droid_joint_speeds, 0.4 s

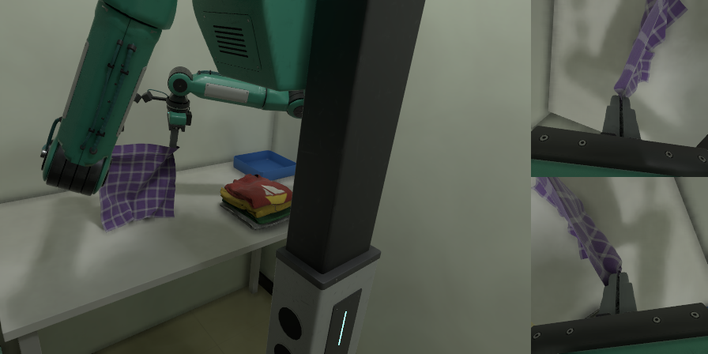R joints 37 14 -62 92 30 -91 -6, 544 -7 217, 18 3 -98, 90 -40 16, 2. L joints 16 17 -26 103 15 -103 -56, 546 202 236, 17 7 -98, -98 -10 -17, 2. Torso joints 921. Base. Camera -489 524 603, 68 -62 -38, -64 -76 9

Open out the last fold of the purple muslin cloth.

[0.00, 0.14, -0.08, 0.54, -0.07, -0.12, -0.05, 1.00, -0.15, 0.19, -0.01, 0.44, -0.02, -0.06, -0.04, 1.00, 0.000, 0.000, 0.000, 0.000]
